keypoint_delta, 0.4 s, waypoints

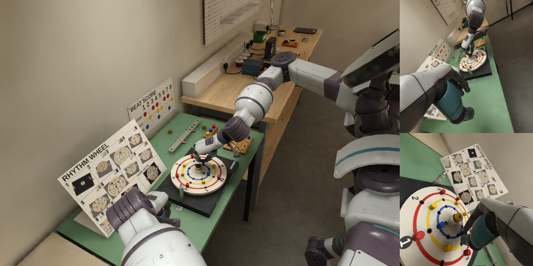R -14 827 910, -12 93 34, -99 -10 -6, 1, tips 22 42 153, 24 73 155, 9 55 83. L -146 708 482, -1 100 0, -5 0 -100, 42, tips 22 -27 153, 34 -89 154, 9 -89 154. Base. Camera 923, -2 60 80, 100 4 0

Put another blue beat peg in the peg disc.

R501503500496499501505500501t501504499i501496499m500500499 L500500500t500500500i500500500m500499500 B500500500
